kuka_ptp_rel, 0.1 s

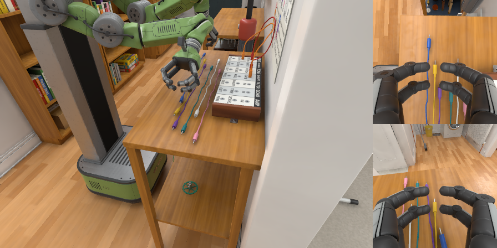R joints -24 0 49 45 49 165 -60, 471 -224 849, -11 -84 -53, -99 13 0, 15, tips 19 -16 130, 18 15 130, -18 15 130, -18 -16 131. L joints -11 -14 57 70 41 -158 -112, 467 226 850, -1 42 -91, 100 0 -1, 15, tips 18 16 131, 18 -16 130, -18 -16 131, -18 16 131. Torso joints 665. Base. Camera 689 -800 1183, -25 75 -61, 96 28 -4

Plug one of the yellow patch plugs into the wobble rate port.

R: PTP_REL {A1 0.05, A2 0.16, A3 -0.71, A4 0.00, A5 1.63, A6 -1.47, A7 1.89}
R: GRIP(15.4)
L: PTP_REL {A1 0.00, A2 -0.02, A3 0.08, A4 -0.04, A5 0.06, A6 -0.06, A7 0.05}
L: GRIP(15.0)
